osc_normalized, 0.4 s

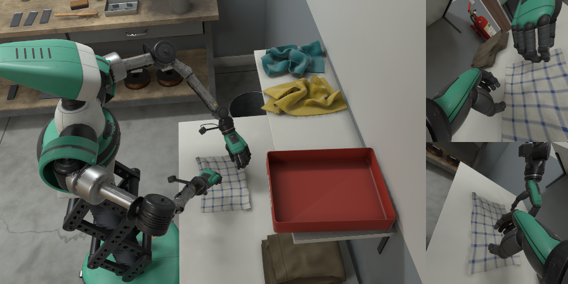R 407 -15 863, 8 13 -99, 43 89 15, 38, tips 15 20 124, 21 73 125, 4 74 125, -12 74 122, -27 76 109. L 535 88 873, 9 -13 -99, -43 89 -15, 38, tips 15 -20 124, 21 -74 125, 4 -74 125, -13 -74 122, -28 -76 109. Base. Camera 437 -1016 2241, 0 67 -74, 100 -7 -6

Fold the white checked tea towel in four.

[-0.037, 0.325, -0.085, -0.127, 0.043, 0.314, 0.20, 0.000, 0.000, 0.000, 0.000, 0.000, 0.000, 0.000, 0.000, 0.000, 0.000, 0.000, 0.000, 0.000, 0.000, 0.000, 0.003, -0.148, -0.111, 0.116, 0.038, -0.312, 0.20, 0.000, 0.000, 0.000, 0.000, 0.000, 0.000, 0.000, 0.000, 0.000, 0.000, 0.000, 0.000, 0.000, 0.000, 0.000, 0.000, 0.000, 0.000]
